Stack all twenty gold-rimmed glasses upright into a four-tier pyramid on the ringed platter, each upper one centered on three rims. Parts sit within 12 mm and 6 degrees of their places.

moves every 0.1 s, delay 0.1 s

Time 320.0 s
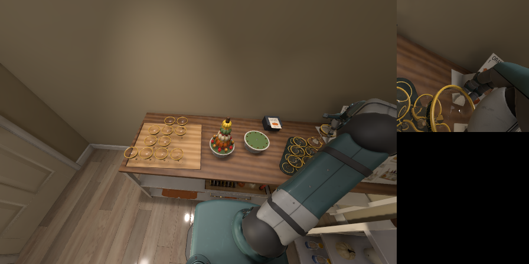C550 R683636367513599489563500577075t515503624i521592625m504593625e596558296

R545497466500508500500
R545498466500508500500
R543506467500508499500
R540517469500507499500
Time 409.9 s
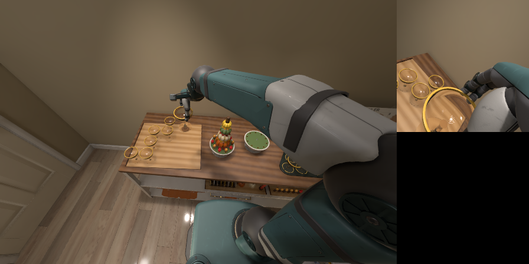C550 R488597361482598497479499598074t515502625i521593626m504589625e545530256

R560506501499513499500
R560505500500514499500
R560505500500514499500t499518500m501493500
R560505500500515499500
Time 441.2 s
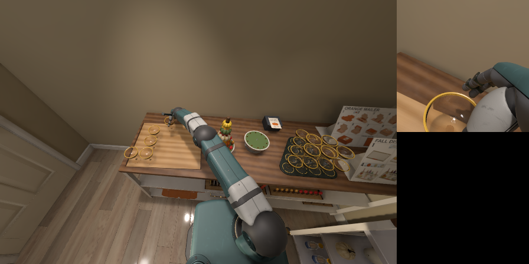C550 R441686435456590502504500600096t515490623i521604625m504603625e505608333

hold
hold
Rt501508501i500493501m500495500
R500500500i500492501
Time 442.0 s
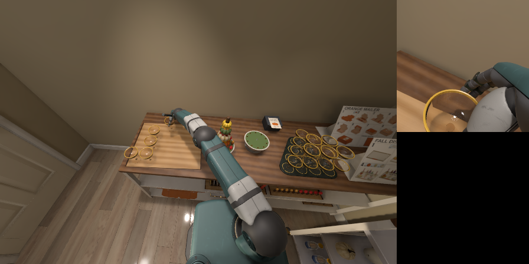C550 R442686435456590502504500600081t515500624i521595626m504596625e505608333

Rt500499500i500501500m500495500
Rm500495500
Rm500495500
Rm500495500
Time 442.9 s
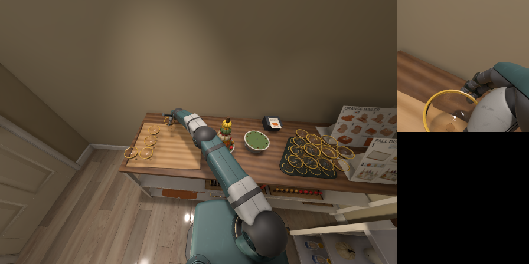C550 R442686435456590502504500600075t515502625i521593626m504590625e505608333

Rt500518500
hold
Ri500489501
hold
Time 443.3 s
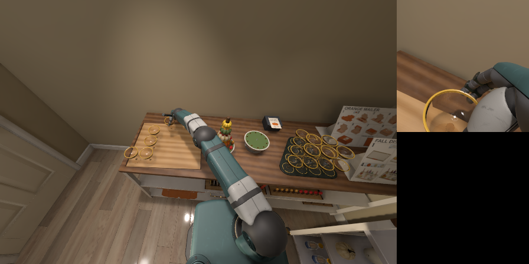C550 R442686435456590502504500600074t515502625i521593626m504589625e505608333

R500497500
R500485500
R501471500
R504457499
R507448498500501500500
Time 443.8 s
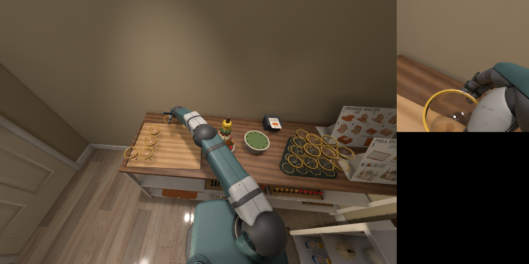C550 R442678435456590502504500600074t515502625i521593626m504589625e506599332

R510444498
R514445497499502500500
R520448496499502500500
R527452494500503500500
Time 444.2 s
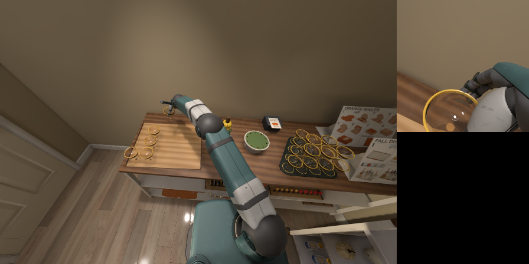C550 R447655434456590503506500600074t515502625i521593626m504589625e510581327

R536458492500504500500
R543465491500505500500
R548476490499506500500
R552486490499507499500
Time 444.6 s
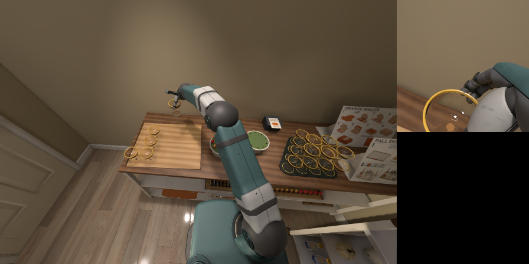C550 R463638431456590506513499599074t515502625i521593626m504589625e519563320

R555492490500507499500
R556494489500507499500
R555494489499508500500
R555494489499508500500
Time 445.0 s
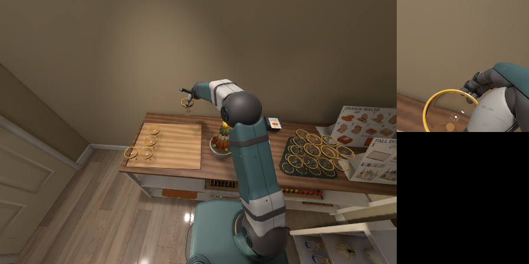C550 R486634427457590511524499597074t515502625i521593626m504589625e529553314

R556495489500508500500
R556495489500508500500
R556494489499509500500
R556494489499509500500
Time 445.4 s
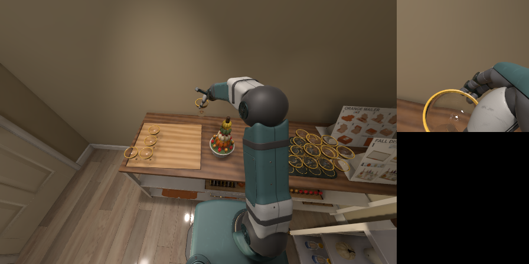C550 R510632422459590516536500593074t515502625i521593626m504589625e538546307

R557495489500509499500
R557495489500509499500
R556494489500510500500
R556494489500510500500
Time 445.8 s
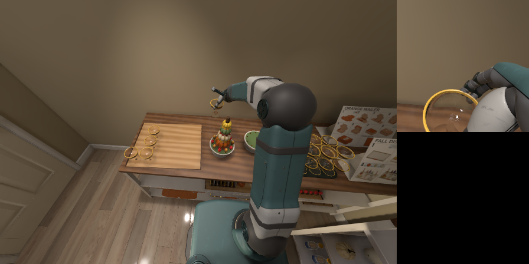C550 R534630418462590522549500587074t515502625i521593626m504589625e545542301

R557494489499510500500
R557495489499510500500
R557494489500510500500
R557494488500510499500
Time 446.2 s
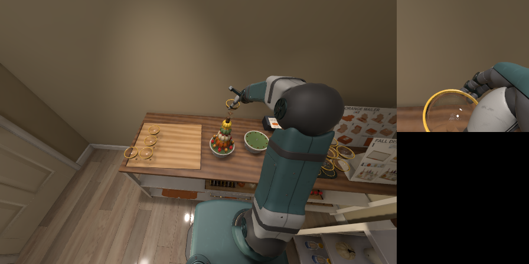C550 R558628413465590527562500579074t515502625i521593626m504589625e551540297

R556495488500510499500
R556495488500510500500
R556494489500510500500
R557494488500510500500
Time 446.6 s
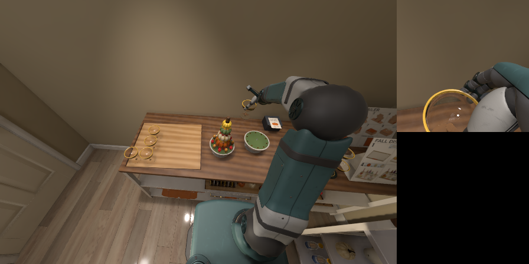C550 R581625409470590532573500568074t515502625i521593626m504589625e557539295

R557495488500510500500t502518500m500493500
R557494488500510500500
R556494488500510500500
R556495488500510500500
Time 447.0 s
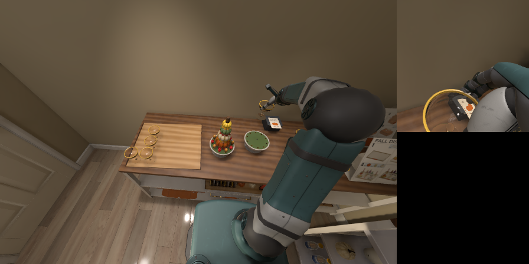C550 R605623405475590536583500556074t516502625i521593626m504589625e563540294

R557495488500509499500
R556494488500509499500
R556494487500509500500
R556495487500509500500
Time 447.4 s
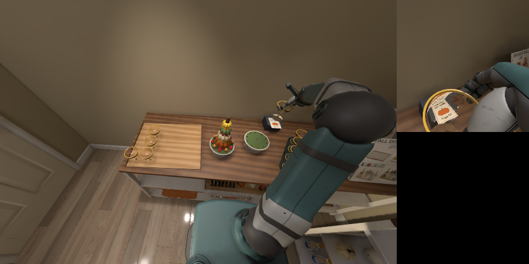C550 R629621401480590539590500544074t516502625i521593626m504589625e571543296

R556495488500509499500
R556494488500508499500t499518500
R556494488500508499500
R556495488500508500500
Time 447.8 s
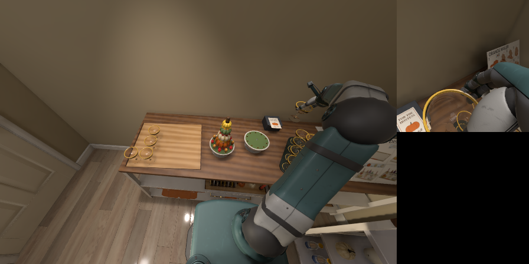C550 R653618396485590541594500533074t516502625i521593626m504589625e581549298

R556497488500508500500
R554501488501507499500
R548515489501506499500
R540531490500505499500
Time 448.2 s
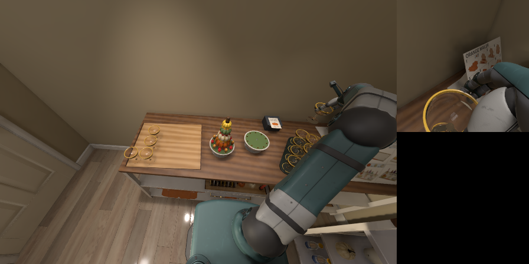C550 R676618392490590543597500522074t515502625i521593626m504589626e592559301

R527545494500503500500
R515552496501502500500
R506554498
R502552498
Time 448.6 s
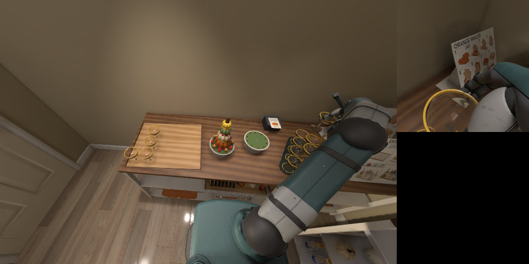C550 R686638390492590543598500518074t515502625i521593626m504589626e599569304

R500543499
R500530499500500500500
R499515499
hold
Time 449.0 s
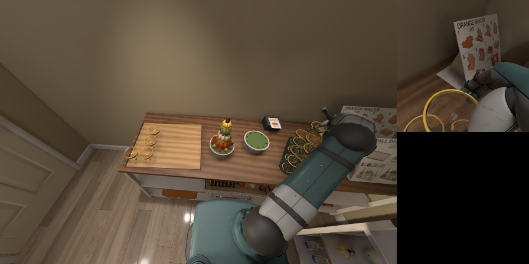C550 R687655390492590543598500518074t515502625i521593626m504589626e602574306

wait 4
R500500499
hold
hold
hold
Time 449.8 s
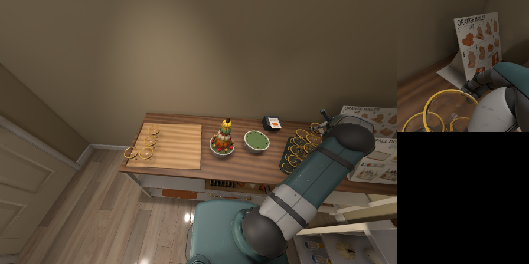C550 R687655389492590543598500518074t515502625i521593626m504589626e602574306

R499505500
R500511499
R500513499
R501511500
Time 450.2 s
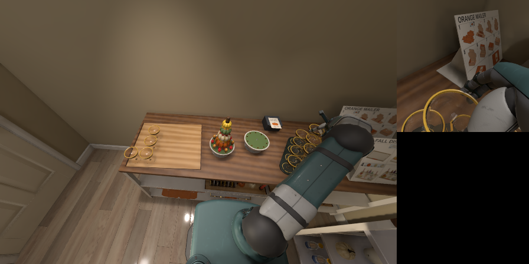C550 R687659389492590543598500518074t515502625i521593626m504589626e602575306

R500506500
hold
hold
hold
Rt501513501i499492501m500494500
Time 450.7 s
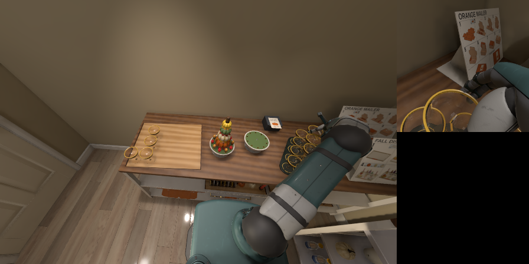C550 R687661389492590543598500518074t515502625i521593626m504589626e603576307

Rt500504500i500497500m500498500
Rt500499500i500501500m500501500
Rt500497500i500503500m500503500
Rt500496500i500505500m500506500
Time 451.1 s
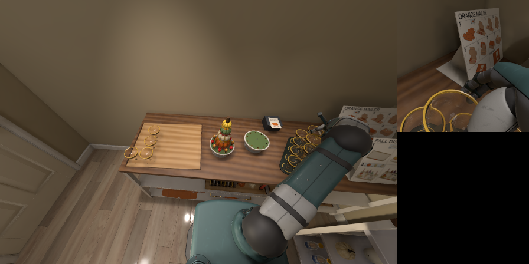C550 R687661389492590543598500518080t515499625i521595626m504591626e603576307

Rt500491499i500509499m500515500
Rm500512499
Rm500508499
hold
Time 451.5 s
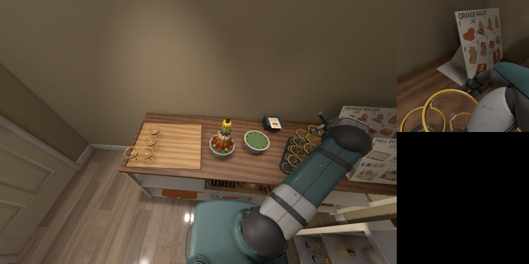C550 R687661389492590543598500518096t515490624i522603625m504604625e603576307

hold
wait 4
R498486501
R495472503500499500500
R485461508499497499500
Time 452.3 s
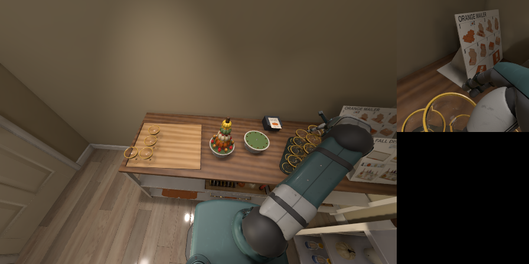C550 R686655390492590543598500518096t515490624i522603625m504604625e601573306

R475459514499494499500
R464468520498492499500
R456480524498491499500
R451491527498490499500
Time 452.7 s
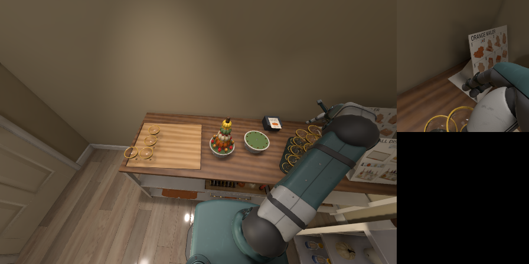C550 R672642397489591540596499529096t515490624i522603625m504604625e593564306

R450498528498489499500
R450503529498489499500
R450504529498489499500
R449505528498489499500
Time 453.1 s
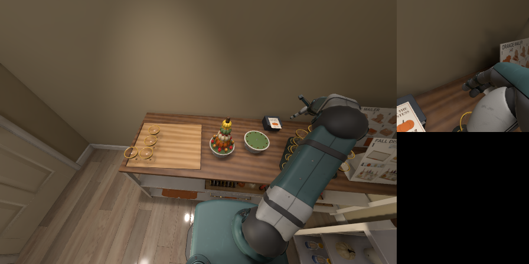C550 R650642408485592535590498544096t515490624i522603625m504604625e585560310

R449505528498489499500
R449505528498489499500
R449504529498489499500
R449504528498489499500
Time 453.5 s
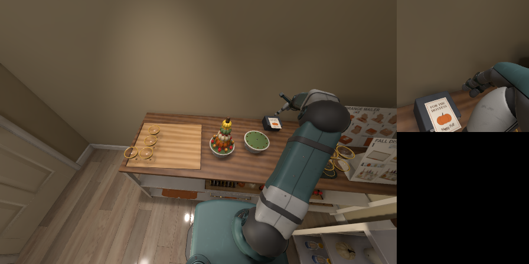C550 R629644420481594530581498559096t515490624i522603625m504604625e577560315

R449505528499488498500
R448505526499488498500
R447504525499489499500
R447504523499489499500
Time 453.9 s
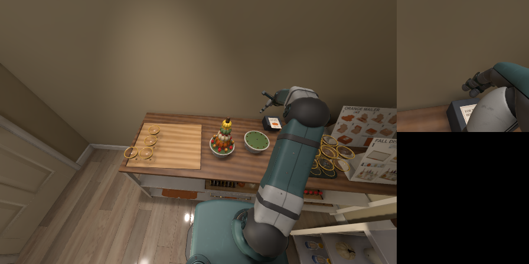C550 R606646430479595524570497572096t515490624i522603625m504604625e570562320

R447505521499489498500
R446506519499488498500
R445505518499488498500
R444504516499488498500
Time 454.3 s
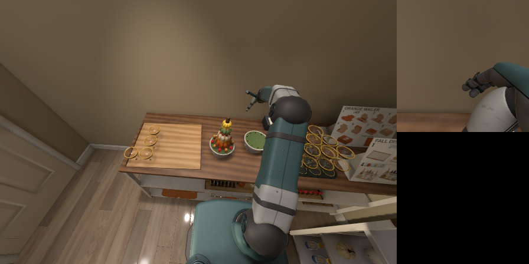C550 R584648438478596518556497583096t515490624i522603625m504604625e562565324

R444505513499489498500
R443505511499489498500
R443505509499488498500
R442506505499488498500
